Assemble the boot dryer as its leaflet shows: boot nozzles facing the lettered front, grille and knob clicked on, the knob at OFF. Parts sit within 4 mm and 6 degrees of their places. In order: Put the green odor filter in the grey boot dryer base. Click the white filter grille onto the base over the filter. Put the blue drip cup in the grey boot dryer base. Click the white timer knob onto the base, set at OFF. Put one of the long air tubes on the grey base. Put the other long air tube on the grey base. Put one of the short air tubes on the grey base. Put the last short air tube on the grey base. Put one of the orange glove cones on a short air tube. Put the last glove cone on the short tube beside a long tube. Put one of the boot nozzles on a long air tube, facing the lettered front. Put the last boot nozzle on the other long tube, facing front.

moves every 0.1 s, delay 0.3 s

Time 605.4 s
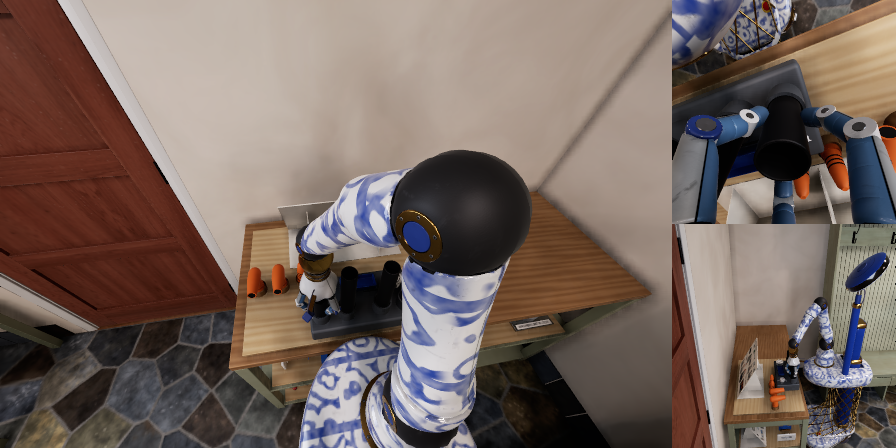C547 R494657325501600495424504565033t500475646i521514645m479511645e528533286

Rt500511496i486491493m514492494
R500499500t500504498i495497498m505497498
Rt500499500i501500500m499500500
R500499500t500499500i501501500m499501500
Rt500499500i502501500m499501500
Rt500498500i502501500m499501500
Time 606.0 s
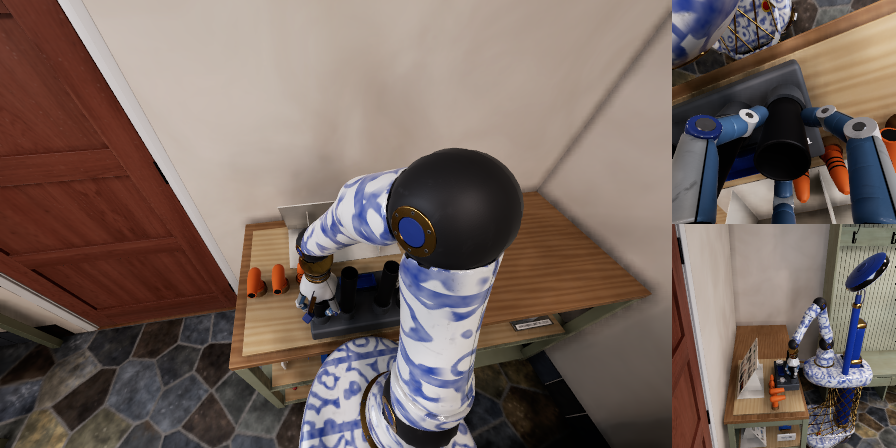C547 R494658325501600495424504565036t500473646i522515646m478511646e528534287

Rt500495500i504502500m495503500
Rt500495500i505501500m495503500
Rm495503500
Ri503500501m497502501
R500498500
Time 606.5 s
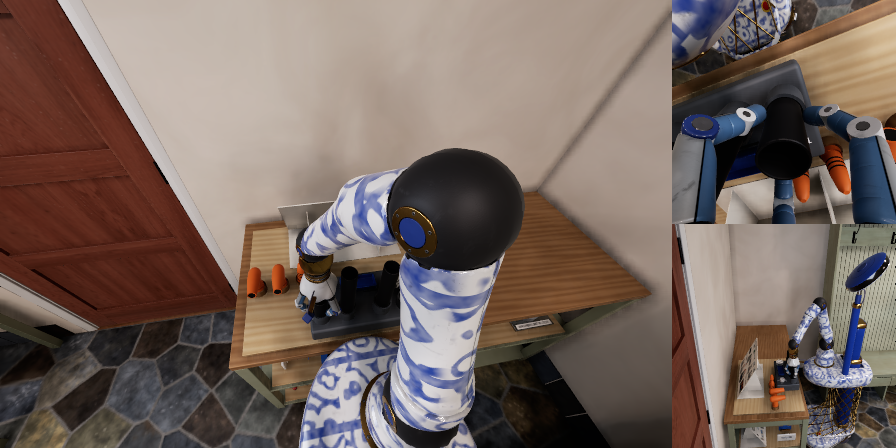C547 R494658325501600495424504565041t500471646i524516646m476513646e528534287

R500486500m499501501
R501473500t500499500
R501468500
R499468502
